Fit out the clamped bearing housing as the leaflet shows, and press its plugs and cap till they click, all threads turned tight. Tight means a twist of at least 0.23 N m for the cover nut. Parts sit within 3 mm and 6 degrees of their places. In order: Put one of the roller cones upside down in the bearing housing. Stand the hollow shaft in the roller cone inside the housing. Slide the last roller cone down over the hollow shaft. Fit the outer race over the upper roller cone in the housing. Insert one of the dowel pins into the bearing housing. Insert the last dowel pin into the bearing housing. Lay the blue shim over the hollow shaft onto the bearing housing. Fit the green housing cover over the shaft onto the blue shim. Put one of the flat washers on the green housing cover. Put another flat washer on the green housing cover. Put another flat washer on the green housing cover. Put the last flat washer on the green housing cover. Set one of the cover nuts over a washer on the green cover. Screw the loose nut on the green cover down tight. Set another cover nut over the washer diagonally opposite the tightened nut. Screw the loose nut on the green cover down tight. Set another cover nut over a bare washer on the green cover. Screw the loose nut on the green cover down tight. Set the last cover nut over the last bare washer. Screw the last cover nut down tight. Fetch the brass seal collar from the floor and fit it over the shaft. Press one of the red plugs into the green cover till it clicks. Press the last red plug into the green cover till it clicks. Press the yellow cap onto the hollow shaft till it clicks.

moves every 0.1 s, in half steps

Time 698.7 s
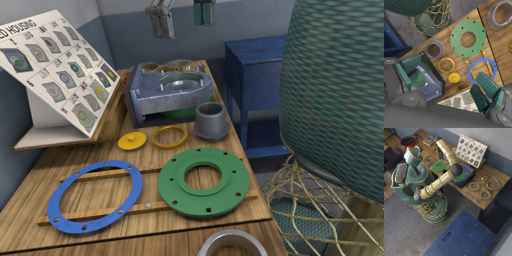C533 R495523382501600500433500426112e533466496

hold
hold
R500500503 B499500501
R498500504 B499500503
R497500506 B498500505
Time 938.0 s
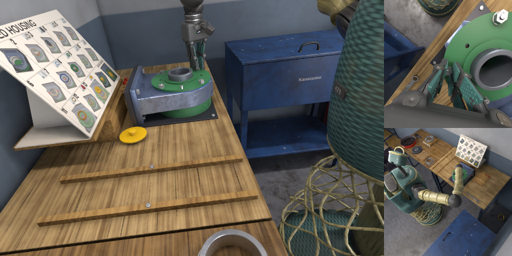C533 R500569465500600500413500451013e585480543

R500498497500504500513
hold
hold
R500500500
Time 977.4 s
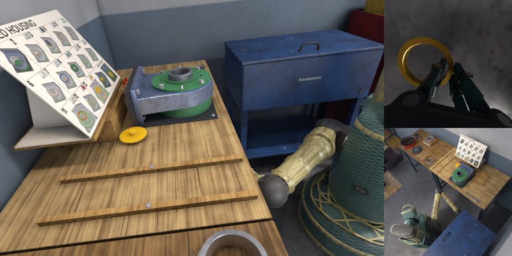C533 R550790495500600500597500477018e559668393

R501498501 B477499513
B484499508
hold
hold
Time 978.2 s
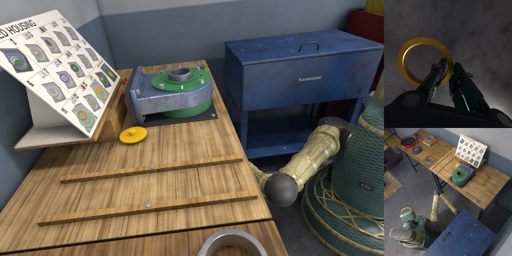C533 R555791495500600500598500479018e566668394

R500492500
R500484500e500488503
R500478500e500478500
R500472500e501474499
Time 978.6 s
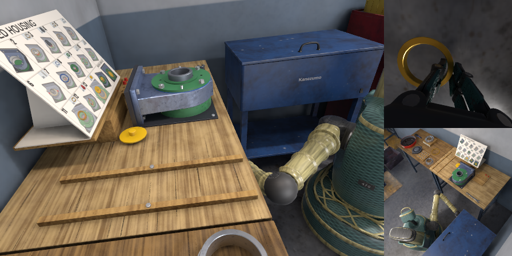C533 R555788495500600500598500479018e566666394

R500468500e501470499
R500458500e501462499
R500454500e500456500
R500452500e501452499
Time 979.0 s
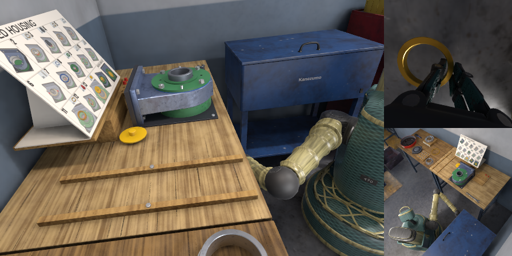C533 R555780495500600500598500479018e566658394

R500444500e503448497
R500444500e503448497
R499446499e501450499
R499450499e501452499
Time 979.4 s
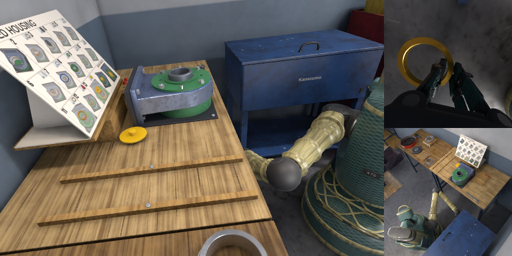C533 R555769495500600500598500479018e566647394

R500452500e500456500
R500452500e500454500
R500452500e500454500
R500452500e501454499
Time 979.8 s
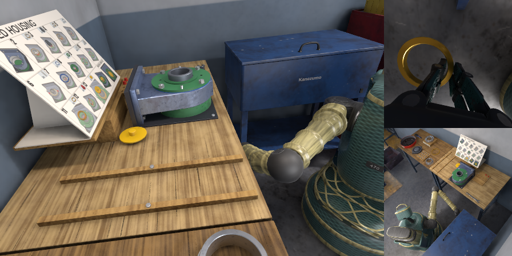C533 R555761495500600500598500479018e566637394

R500452500e501456499
R500452500e501456499
R500450500e501454499
R500454500e500456500
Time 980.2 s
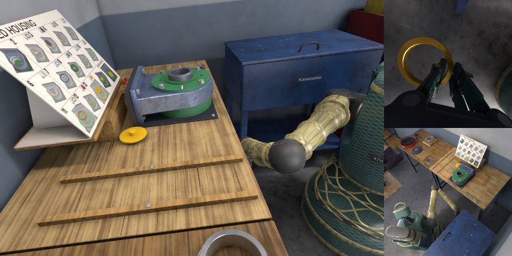C533 R555749495500600500598500479018e566627394

R500454500e500456500
R500452500e501454499
R500448500e501452499
R500448500e501452499
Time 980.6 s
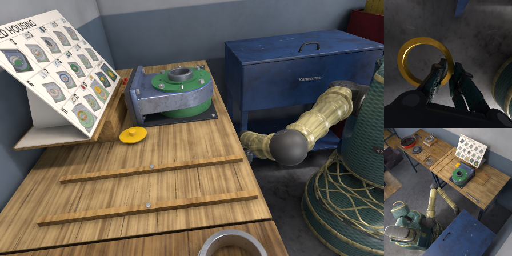C533 R555739496500600500598500479018e566617394

R499452499e501456499
R499454499e501456499
R500452500e500454500
R500450500e500454500
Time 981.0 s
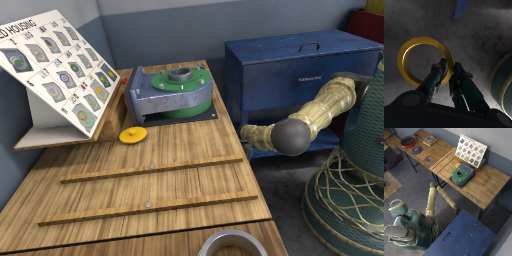C533 R555730495500600500598500479018e566607394

R500452500e501454499
R500452500e501454499
R500454500e501456499
R500452500e501456499
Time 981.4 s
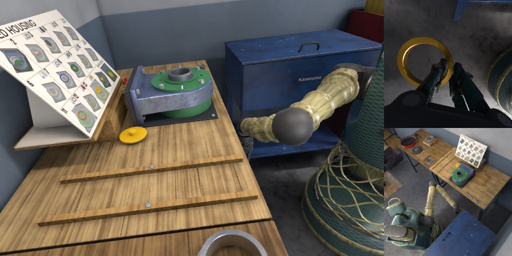C533 R555720495500600500598500479018e566597394

R500454500e501456499
R500456500e500458500
R500456500e501458499
R500456500e501458499
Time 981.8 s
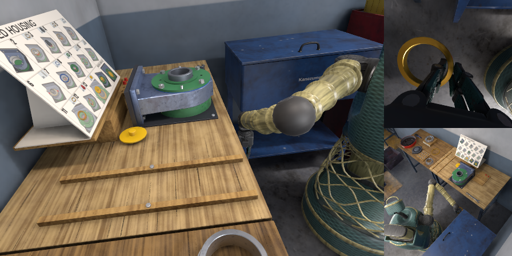C533 R555711496500600500598500479018e566588394

R501458499e501460499
R500454500e501458499
R500450500e501454499
R500450500e501454499
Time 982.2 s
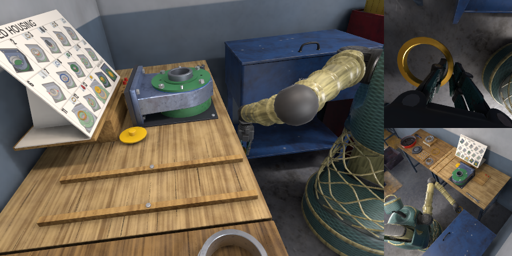C533 R555701496500600500598500479018e566579394

R500454500e501456499
R500460500e500462500
R501466499e500466500
R501472499e500472500
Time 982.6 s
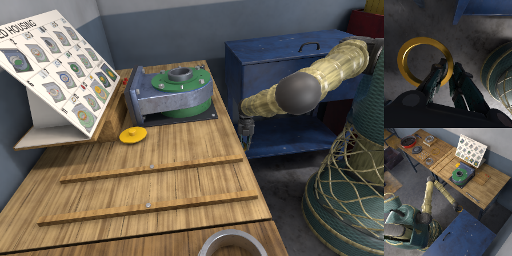C533 R555693495500600500598500479018e566571394

R500478500e501480499
R500486500e501488499
Re501496501
hold
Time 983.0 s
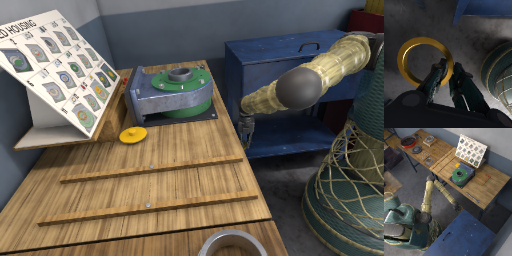C533 R555691495500600500598500479018e566568394

hold
hold
R501492501
R500488500
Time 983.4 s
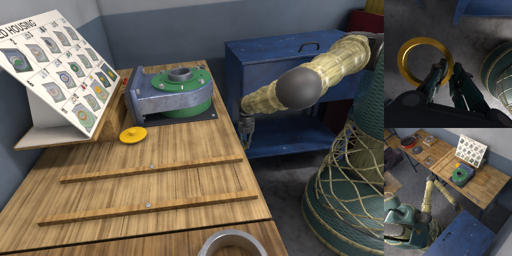C533 R555691496500600500598500479018e566568394

R500478500e501480499
R501464499e501468499
R500452500e501456499
R500446500e501450499
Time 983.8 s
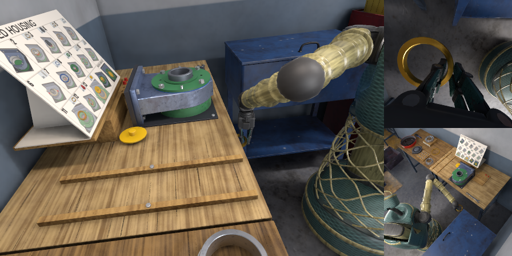C533 R555683496500600500598500479018e566562394

R500440500e501444499
R501442499e501446499
R500450500e501454499
R500452500e501454499
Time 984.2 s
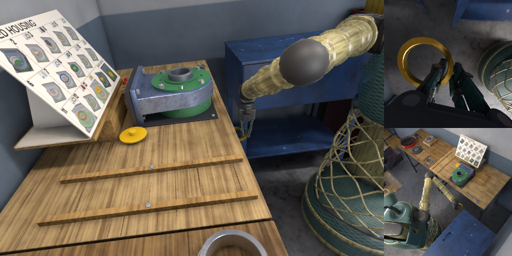C533 R555672496500600500598500479018e566550394

R500454500e501454499
R500456500e501460499
R500456500e501458499
R499458499e501460499
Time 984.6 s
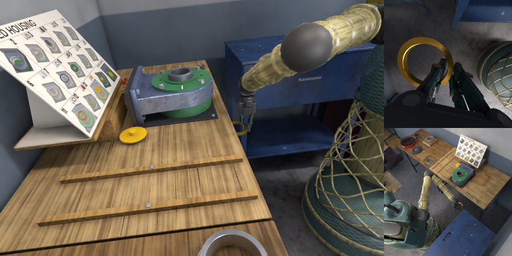C533 R555663496500600500598500479018e566541394

R501456499e501458499
R500454500e501456499
R500458500e501462499
R500462500e500464500
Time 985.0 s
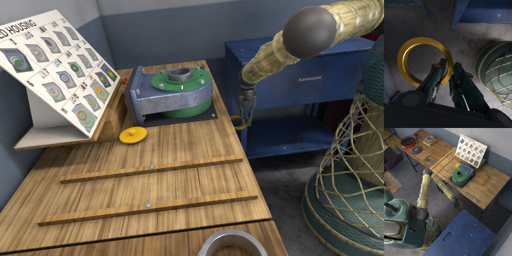C533 R555654496500600500598500479018e566533394

R500468500e499468501
R501478499e501480499
Re503492497
hold
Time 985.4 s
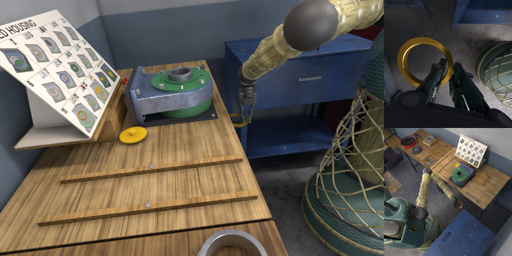C533 R555651495500600500598500479018e566528394

hold
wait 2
R501498499
R501500499501502501500e497490506
R503502497501506501500e492482512
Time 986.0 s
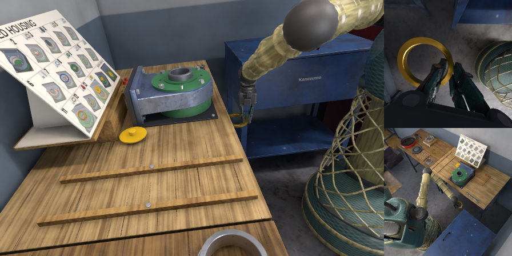C533 R555652495500600500598500479018e566528394

R503504494499506501500e488474514
R505504490499508501500e489474515
R505506487501510501500e491468517
R506508486501510501500e488460519
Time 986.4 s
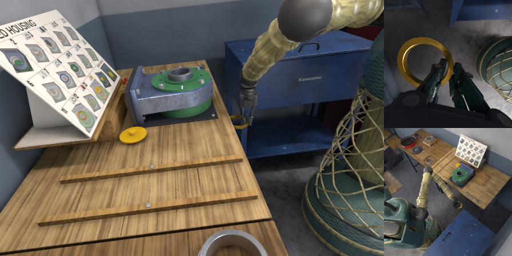C533 R556654493500600500596500473018e563522398

R507510480500510503500e485454525
R508510476500512503500e485452530
R510510469500514500500e486450532
R510508461500516500500e487444536
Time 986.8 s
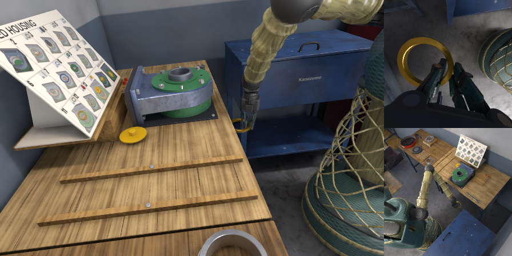C533 R558657488500600500593500464018e559512404

R511508452501516501500e490438536
R511504441501518501500e494434538
R513498428499518501500e500432533
R513490417499518501500e510432523
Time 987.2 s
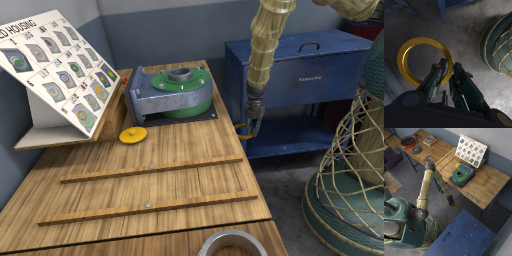C533 R560659476500600500588500452018e558499412

R514480403499520501500e522428515
R514470394500518500500e534422504
R513458393500514500500e545422496
R510450399499512501500e548422499
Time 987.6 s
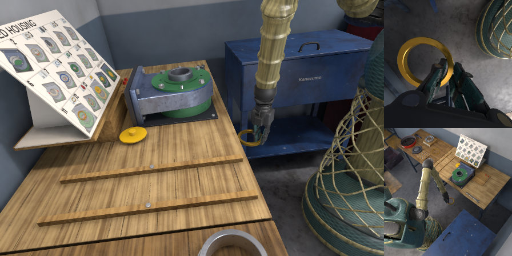C533 R563654454500600500580500440018e564482413

R511446406499510501500e545420510
R511442414500508500500e540422523
R511438420500508500500e534422537
R509434424499506501500e526424552
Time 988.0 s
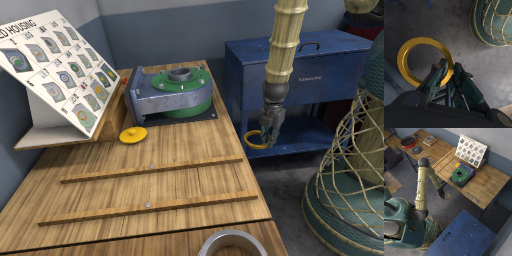C533 R566642435500600500576500435018e573465418

R510432431499506501500e520428563
R511428433500504500500e512430576
R513422434500504500500e508434588
R511412433e504438605
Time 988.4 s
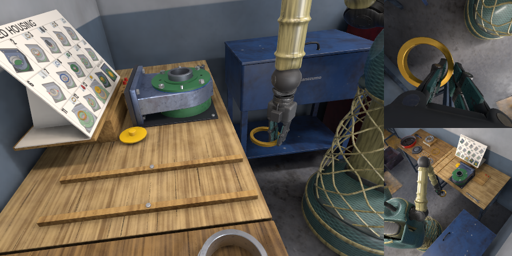C533 R568630422500600500574500432018e576450433

R514408438500502500500e502446609
R515410445500502500500e498458608
R514408450e497466603
R516406455499502501500e499472599
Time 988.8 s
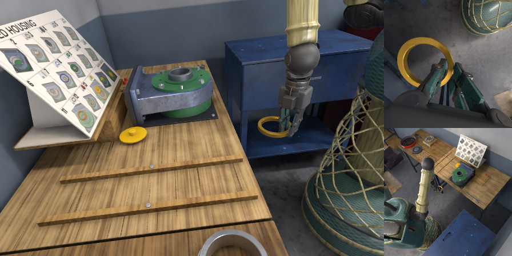C533 R571608408500600501572501431018e576440456

R519404461e500478595
R520404465e502484591
R518402470e502490585
R521404475e502492579
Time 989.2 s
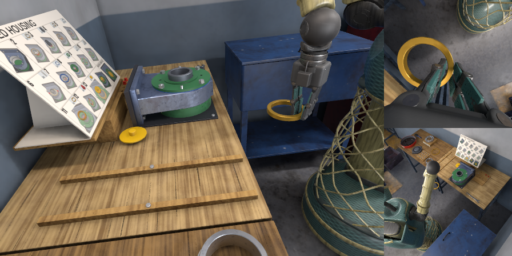C533 R575587400499600500572501430018e576435476

R522406480e502496574
R522408485e503498568
R522412491e504500561
R521418494e505500555
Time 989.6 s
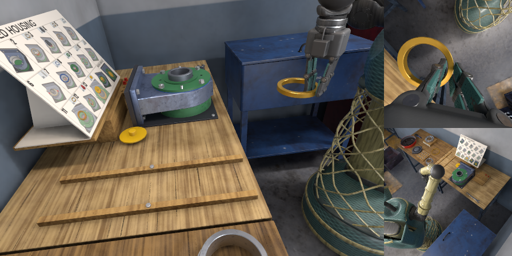C533 R580567397499600500572500430018e577434491

R520424495e504502548
R517432498e504502540
R517442501e504502534
R515450502e504502529
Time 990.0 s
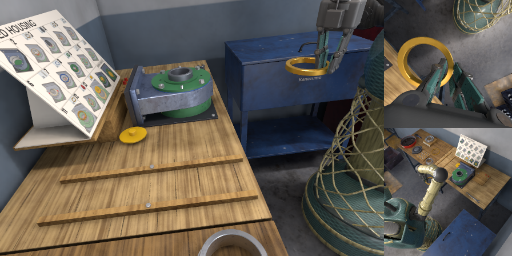C533 R584552397499600500572500430018e578435501

R513460502e503502521
R510470502e504502516
R506482500e502500509
R503490500e501498501
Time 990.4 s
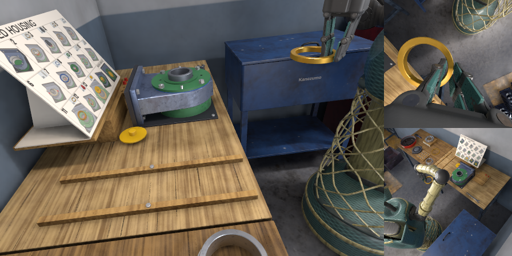C533 R586546397500600500572500430018e578436506

Re503498497
hold
hold
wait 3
R503498500
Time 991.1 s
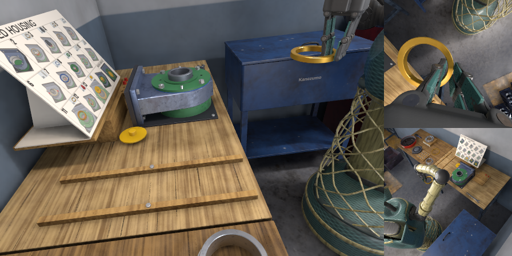C533 R586546397500600500572500430018e578436506

hold
hold
R500496500503498500500
B504500495
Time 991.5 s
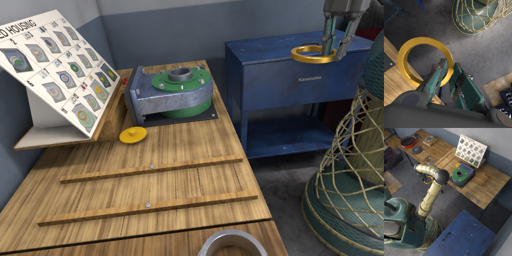C533 R586546398500600500572500431018e578436505

B513500484
B525499471
R497500500500502500500 B537499458
R496500501 B547498448
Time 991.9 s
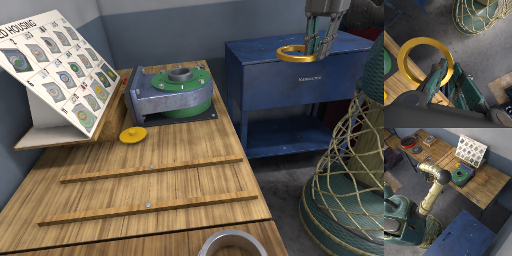C533 R574546401500600500566500425018e575436510

B555497437
B560496432
B564496429
B564496429
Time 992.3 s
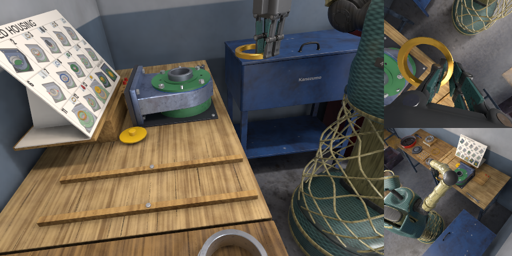C533 R545546415500600500549500413018e568436521

R500498500 B562496431
B558496435
B552497442
B541498455
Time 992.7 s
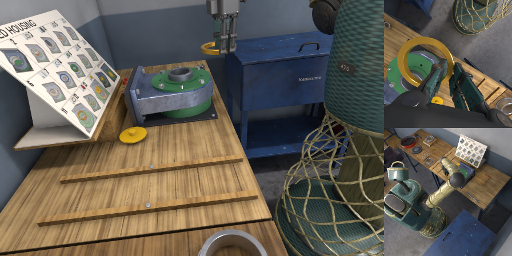C533 R519546434500600500531499405018e563436533

B531499466
R506494497 B520499479
B508499491
R502496496
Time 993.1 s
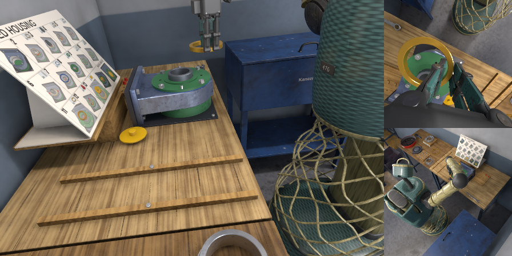C533 R511546441500600500525500403018e561436538

hold
hold
R500498500
hold
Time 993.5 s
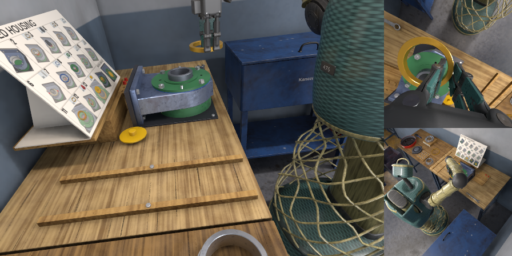C533 R511546441500600500525500403018e561436537

hold
hold
hold
R479502495 B500500500
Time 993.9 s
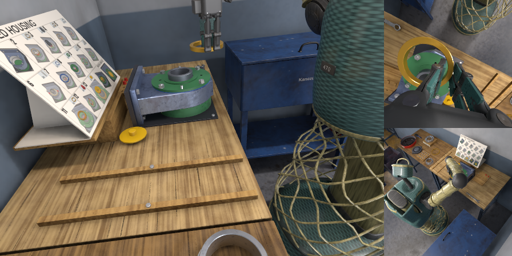C533 R512546441500600500525500403018e562436537

R457508491
R431516484503500500500e453512470
R416522482
R423532484
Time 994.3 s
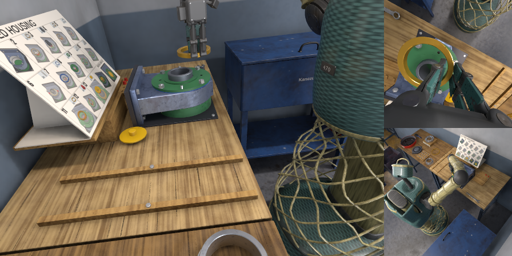C533 R498550438501600501525500403018e552438531

R438538486
R459538491e460516474
R473534495
R487522498
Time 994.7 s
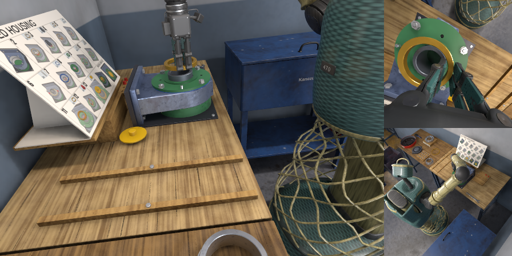C533 R488558436501600500525500403018e543442525

hold
hold
hold
R500506500
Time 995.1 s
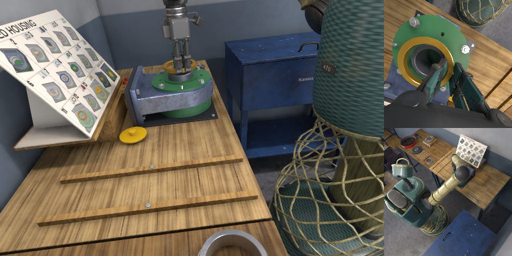C533 R487560436500600500525500403018e542442525

R499514501500500500500
R500516500
R501510501501500501500
R503504500
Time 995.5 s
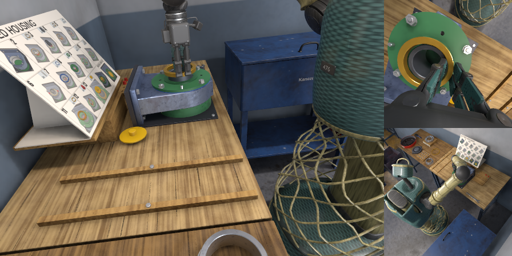C533 R487563437500600500525500403018e541443524

R501502499499500501512
hold
hold
hold
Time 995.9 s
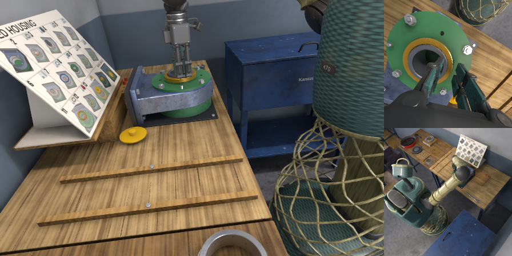C533 R487564437500600499525499403030e541443525

hold
hold
hold
R497484503
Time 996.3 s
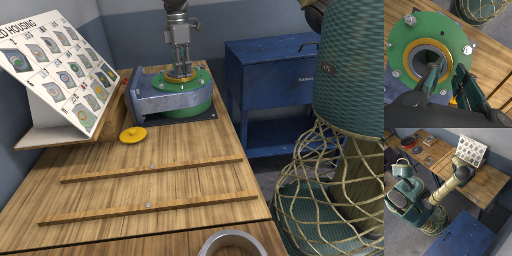C533 R487563437500600499525499403030e541443525

R490468509500500500497e511498515
R469458528500502500500e512506527
R445458550501504499500e508514536
R423466567501506499500e503522538
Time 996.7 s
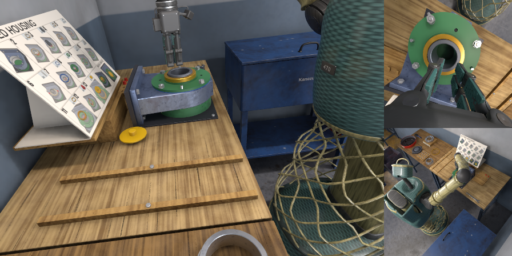C533 R478555444500600499523499403027e543444530

R410476580500506500500e497526538
R403486586501506501500e490530534
R403496586501506501500e483532526
R404506585501506501500e478536520
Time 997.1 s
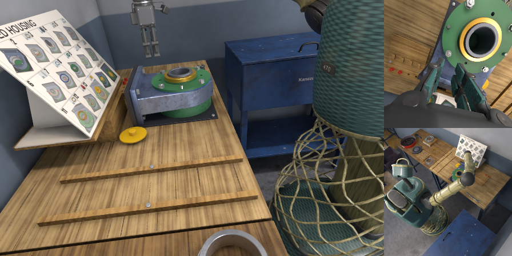C533 R457553463500600499518499402027e541451538

R403512586501506501500e474538516
R403518584501506501500e468540510
R404526585501506501500e464542506
R406536584501506501500e460546504
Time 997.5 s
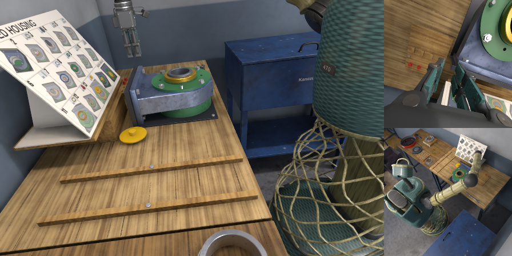C533 R437557481501600499514499401027e535460541

R407544580501506501500e456550500
R412556575501506501500e454556494
R418568570501506501500e454558491
R427578562501506501500e454560491
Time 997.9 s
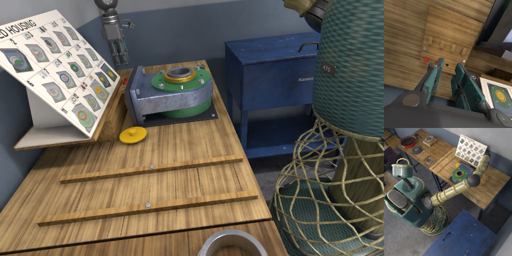C533 R418570498501600499509499400027e525472540

R438582551e457560491
R460572534503502503500e469548493
R479552516
R493524504
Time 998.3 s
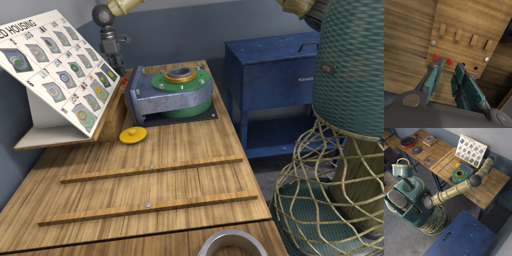C533 R410584505501600500508500400027e518483539

hold
hold
R500500497
hold
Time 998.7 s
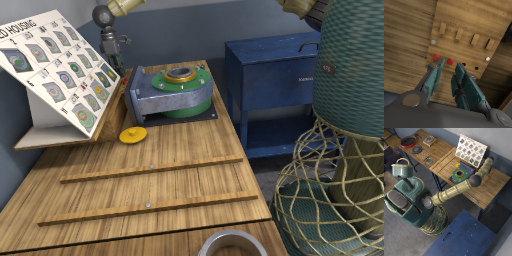C533 R410584505500600500508500400027e517483539

hold
hold
R500498497
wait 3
R499516496500500500496
